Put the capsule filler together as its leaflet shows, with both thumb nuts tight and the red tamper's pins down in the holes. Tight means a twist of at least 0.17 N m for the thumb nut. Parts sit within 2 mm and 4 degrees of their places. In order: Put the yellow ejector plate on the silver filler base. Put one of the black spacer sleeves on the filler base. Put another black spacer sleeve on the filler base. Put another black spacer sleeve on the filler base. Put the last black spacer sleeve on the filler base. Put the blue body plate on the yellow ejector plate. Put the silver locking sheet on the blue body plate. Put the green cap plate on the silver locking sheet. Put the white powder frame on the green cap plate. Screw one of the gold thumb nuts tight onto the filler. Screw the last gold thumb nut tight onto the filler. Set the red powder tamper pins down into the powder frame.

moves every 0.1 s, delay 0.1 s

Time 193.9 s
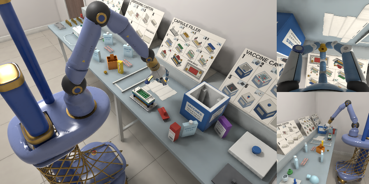C544 R533689469541589520478488597018t500483646i515508645m485509645e457570434

R457502505492495517500e483496511
R462503505491496518500e489500513
R463503505490495517500
R461505505490495517500
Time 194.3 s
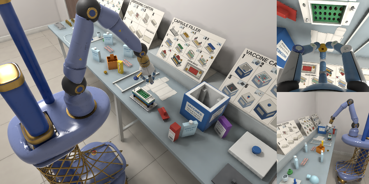C544 R514690471519597512472493596018t500483646i515508645m485509645e451569438

R461509505491496514500
R463514505493497510500
R472518504496498506500t500516492i483488489m517488490
R485520501498499504500
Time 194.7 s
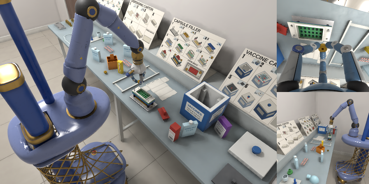C544 R497695472502600502467499594018t500483646i515508645m485509645e450570443

R496516501499499502500
R500509500
hold
hold
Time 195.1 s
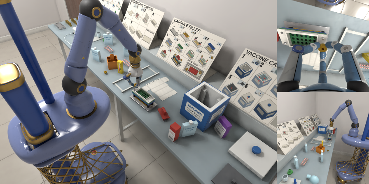C544 R495700473500600500466500594018t500483646i515508645m485508645e453572445

R500500500
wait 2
R496502496500500499500
R492504493
R494504495
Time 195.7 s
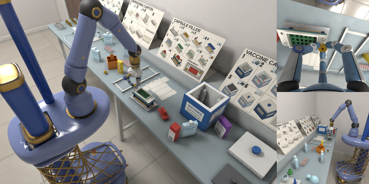C544 R494701471500600500466500594018t500483646i515508645m485508645e452572445

R499505498
R501504500
R500502500
R499502500
